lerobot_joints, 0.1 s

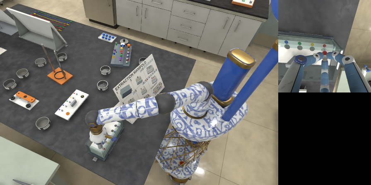R joints -9 62 -43 61 43 70 -41, 658 -96 932, 2 5 -100, 98 18 3, 10, tips 0 -12 146, 11 7 146, -12 7 146. Torso joints 577. Base. Camera 727 359 1924, -35 -52 -78, -85 52 4
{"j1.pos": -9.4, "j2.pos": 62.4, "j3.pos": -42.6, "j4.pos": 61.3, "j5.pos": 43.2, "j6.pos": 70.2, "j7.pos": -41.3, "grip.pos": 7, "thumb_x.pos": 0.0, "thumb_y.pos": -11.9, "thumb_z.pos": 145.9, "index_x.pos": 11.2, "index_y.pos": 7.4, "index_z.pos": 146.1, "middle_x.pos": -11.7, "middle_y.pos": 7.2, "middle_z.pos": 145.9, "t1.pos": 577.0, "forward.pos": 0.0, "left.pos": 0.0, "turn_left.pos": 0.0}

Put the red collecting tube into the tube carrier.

{"j1.pos": -7.7, "j2.pos": 62.9, "j3.pos": -40.9, "j4.pos": 61.3, "j5.pos": 44.7, "j6.pos": 70.1, "j7.pos": -42.8, "grip.pos": 0, "thumb_x.pos": -1.0, "thumb_y.pos": -2.9, "thumb_z.pos": 141.7, "index_x.pos": -2.0, "index_y.pos": 0.5, "index_z.pos": 138.4, "middle_x.pos": 1.4, "middle_y.pos": 0.2, "middle_z.pos": 138.9, "t1.pos": 577.1, "forward.pos": 0.3, "left.pos": 0.0, "turn_left.pos": 0.0}
